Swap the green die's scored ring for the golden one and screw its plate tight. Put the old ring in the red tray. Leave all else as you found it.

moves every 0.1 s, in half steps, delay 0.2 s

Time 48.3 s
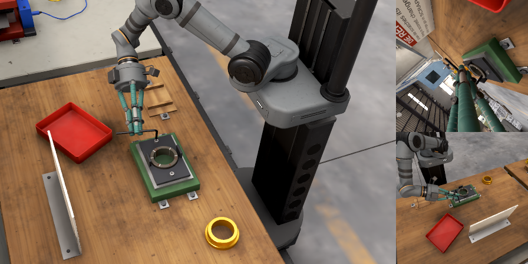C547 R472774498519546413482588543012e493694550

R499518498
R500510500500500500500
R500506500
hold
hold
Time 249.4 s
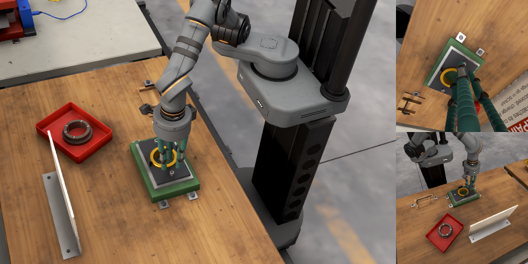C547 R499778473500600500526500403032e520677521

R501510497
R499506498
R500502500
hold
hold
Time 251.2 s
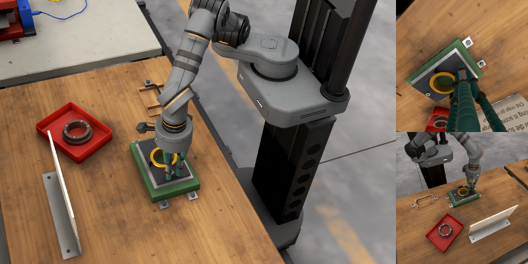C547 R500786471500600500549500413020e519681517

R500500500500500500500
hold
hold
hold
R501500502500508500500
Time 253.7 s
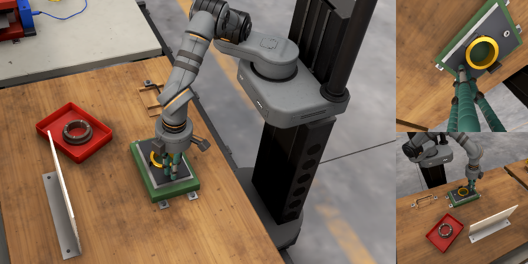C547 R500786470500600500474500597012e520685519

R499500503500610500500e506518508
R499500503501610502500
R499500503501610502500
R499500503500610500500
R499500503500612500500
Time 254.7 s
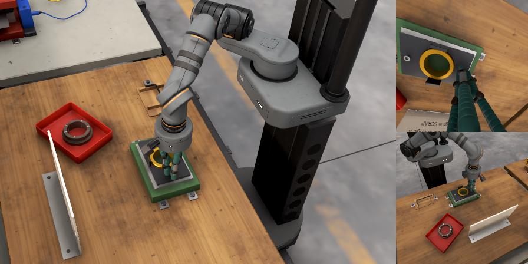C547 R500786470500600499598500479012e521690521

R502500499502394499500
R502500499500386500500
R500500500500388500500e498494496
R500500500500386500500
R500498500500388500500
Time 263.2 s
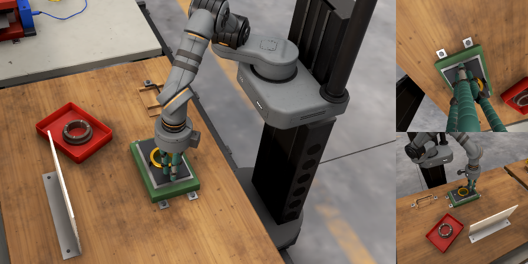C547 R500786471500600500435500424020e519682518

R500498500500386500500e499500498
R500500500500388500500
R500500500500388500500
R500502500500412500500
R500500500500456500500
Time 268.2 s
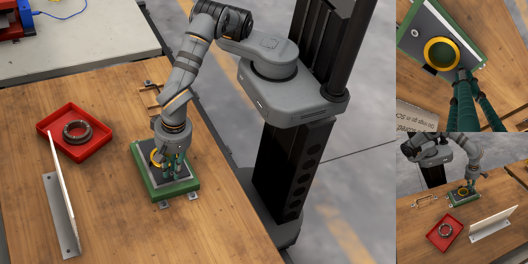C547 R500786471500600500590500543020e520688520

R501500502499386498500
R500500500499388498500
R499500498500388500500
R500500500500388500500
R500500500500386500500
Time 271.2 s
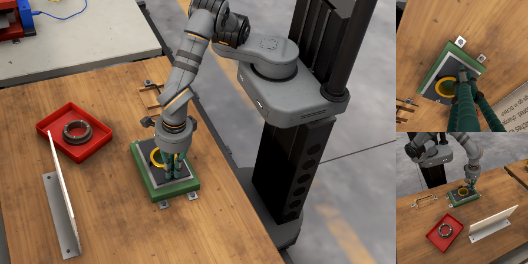C547 R500786470500600500521500402012e519681517

R501500502502568499500
R501500502500602500500
R501500502500610500500e501508506
R501500502500612500500
R501500502500614500500
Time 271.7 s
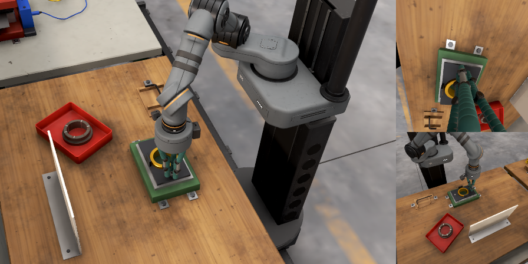C547 R500786470500600500459500409012e519682517

R501500502500614500500
R501500502500612500500
R501500502500614500500
R501500502500614500500e501512506
R500500500500612500500
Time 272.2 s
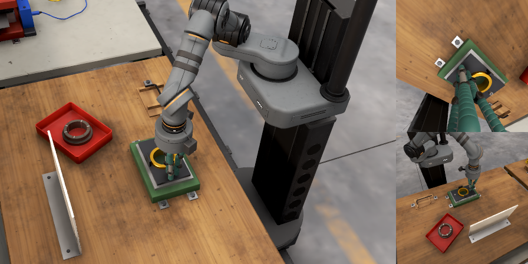C547 R500786470500600500402500480012e519683518

R501500502500612500500
R499500503500612500500
R499500503500614500500
R499500503500614500500
R501500502500614500500
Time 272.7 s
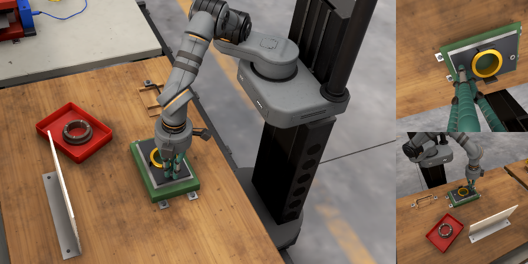C547 R500786470500600500433500574012e519685519

R501500502501612502500
R499500503501612502500
R499500503500614500500
R499500503500614500500
R499500503500614500500
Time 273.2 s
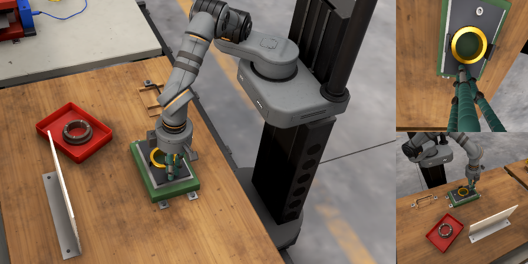C547 R500786470500600500531500595012e520686519

R498500501501612502500
R499500503501612502500
R499500503500614500500
R499500503500614500500
R498500501500614500500
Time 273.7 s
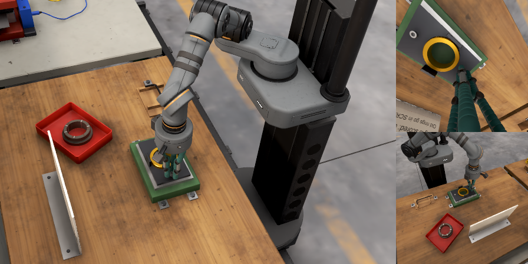C547 R500787470500600500598500521012e520687520

R498500501500562500510
R499500503500474500508
R498500501502410499500
R501500497500388500500
R501502497500386500500
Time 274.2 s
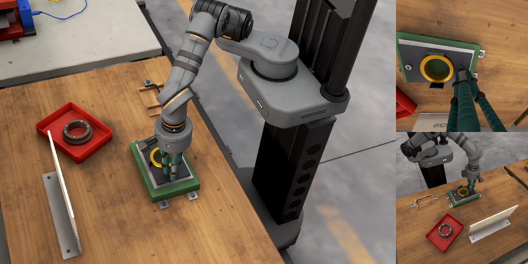C547 R500786471500600500600500492020e520687520

R502502499500386500500
R500502500500388500500
R500502500502388499500
R499502503502386499500
R501502502502386499500
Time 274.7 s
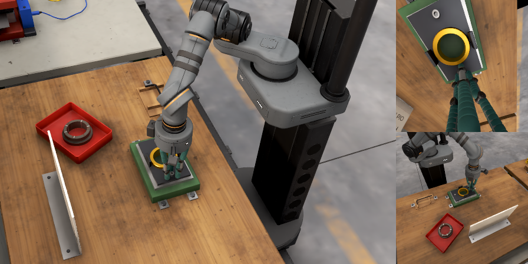C547 R500786470500600500557500582020e519684518

R502502499499386498500
R504502498499386498500
R500500500500386500500
R499502498500386500500
R499500498502386499500e501518508
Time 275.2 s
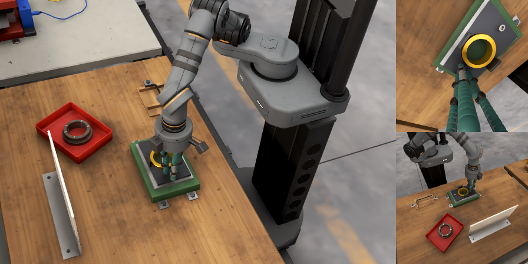C547 R500786471500600500457500590020e519682518

R499500498500386500500
R500502500499388498500
R499502498499388498500
R497502499500388500500
R500500500500386500500
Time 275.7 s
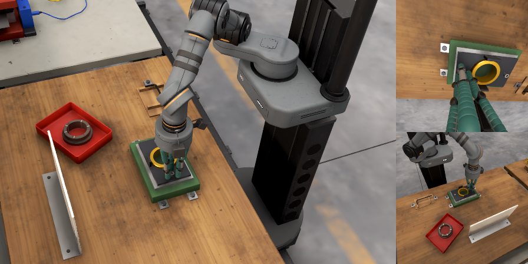C547 R500786471500600500400500508020e519683518

R503500501502386499500
R502502499502386499500e500500496
R499502498500386500500
R502500499500386500500
R502500499500386500500
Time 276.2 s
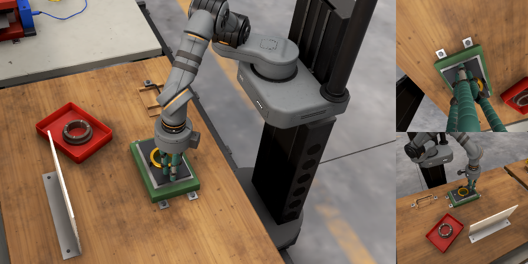C547 R500786471500600500435500424020e519682517

R500500500500388500500
R500500500500412500500
R498500501500456500500
hold
hold
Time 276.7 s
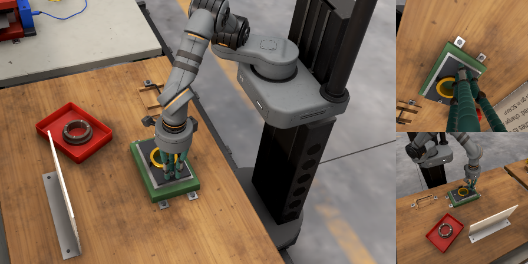C547 R500786471500600500520500402020e519681517

hold
R500500500500500500487
hold
hold
hold
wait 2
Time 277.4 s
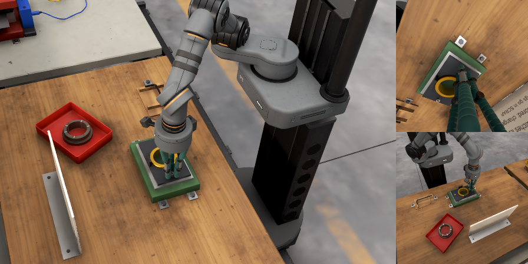C547 R500786470500600500522500402012e519681517

R501500502500526500500
R501500502500570500500e501510506
R501500502502602499500
R501500502500612500500
R500500500500612500500
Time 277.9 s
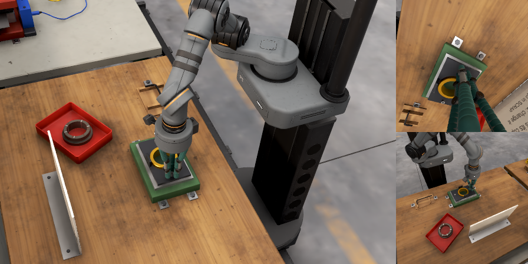C547 R500786470500600500488500401012e519682517

R501500502500612500500
R501500502500614500500
R501500502500614500500
R500500500500614500500
R501500502500612500500e501512506
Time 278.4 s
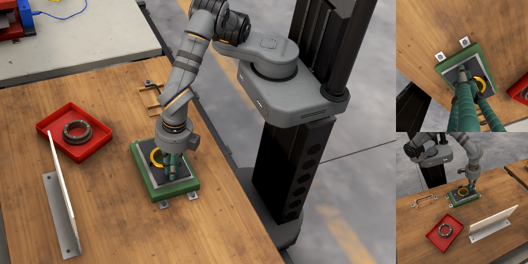C547 R500786470500600500408500460012e519683518

R499500503500612500500
R499500503500614500500
R499500503500614500500
R501500502500612500500
R501500502500612500500
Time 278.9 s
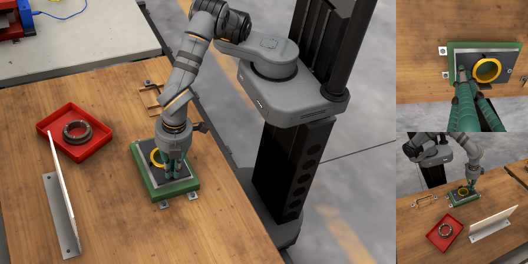C547 R500786470500600500414500550012e519684518

R499500503500612500500
R499500503501614502500
R499500503501614502500
R499500503500612500500
R498500501500612500500
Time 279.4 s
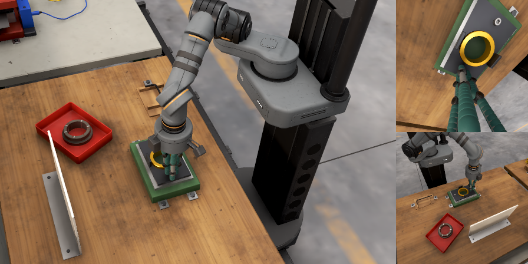C547 R500787470500600500511500599012e520686519

R499500503500614500500
R499500503501616502500
R498500501501614502500
R499500503500614500500
R499500503500614500500e504524509
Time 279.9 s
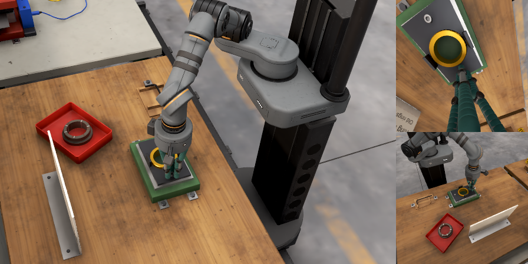C547 R500787470500600500586500550013e520686520

R498500501500614500500
R498500501501590502500
R499500503500544500500
hold
hold
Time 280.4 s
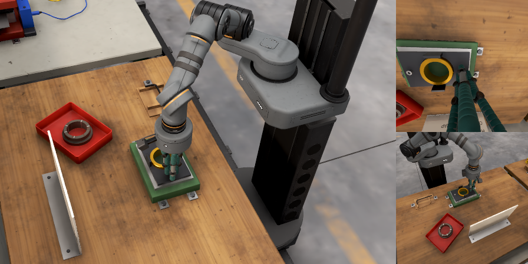C547 R500786470500600500588500453013e521690521

R499500503500500500510
R498500501501500502507
hold
R502502499
R502502499
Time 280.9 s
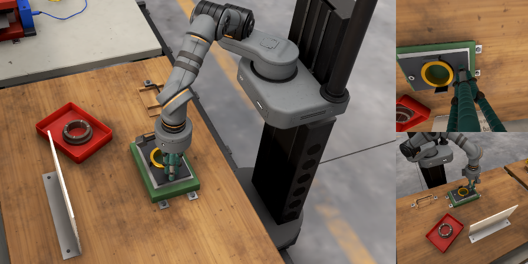C547 R500786471500600500587500451017e521690521

R502496499
R502490499
R500484500
R500480500500492500500
R500480500501452497500
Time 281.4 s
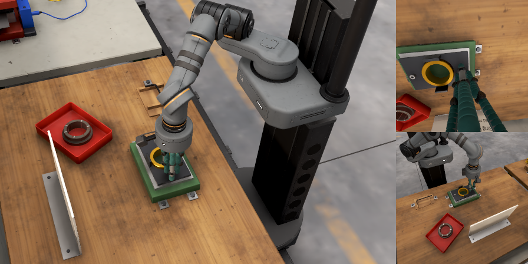C547 R500785471499600500587500451019e521689521

R499482498501410497500
R499486498500398500500
R500486500500406500500
R502486504500412500500
R497488503500414500500e502494505
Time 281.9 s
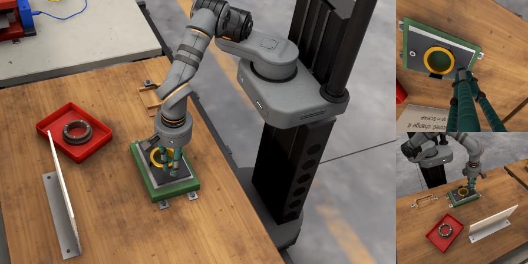C547 R500781470500600500600500502019e521686522

R495492509500412500500
R494496516500412500500
R493498519500412500500
R492500521502414499500
R490500522501414497500
